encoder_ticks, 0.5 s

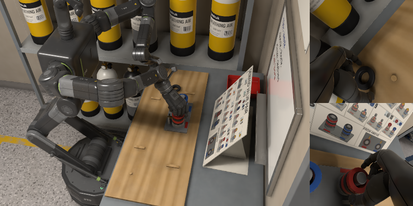R joints 110 21 -117 98 66 -76 108, 543 -95 920, -1 0 -100, 90 -44 -1, 44, tips 15 7 124, 15 87 125, 6 43 74, -10 39 64, -22 39 57. L joints 105 42 -126 131 66 -99 164, 349 258 850, 0 0 -100, -31 -95 0, 46, tips 15 -5 124, 15 -88 125, 7 -44 74, -10 -40 66, -21 -39 60. Torso joints 269. Base. Camera 734 -1142 2049, -20 68 -70, 97 23 -5
3299,2284,716,3158,2797,1181,3282,44,15,7,124,15,87,125,6,43,74,-10,39,64,-22,39,57,3240,2528,616,3541,2796,925,3908,46,15,-5,124,15,-88,125,7,-44,74,-10,-40,66,-21,-39,60,269,0,0,2048

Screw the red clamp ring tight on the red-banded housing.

3311,2443,694,3189,2875,1587,2605,43,15,7,124,15,87,125,6,44,73,-10,40,66,-21,39,60,3244,2529,617,3544,2799,923,3908,45,15,-6,124,15,-88,125,7,-44,74,-10,-40,65,-21,-39,60,266,0,0,2048
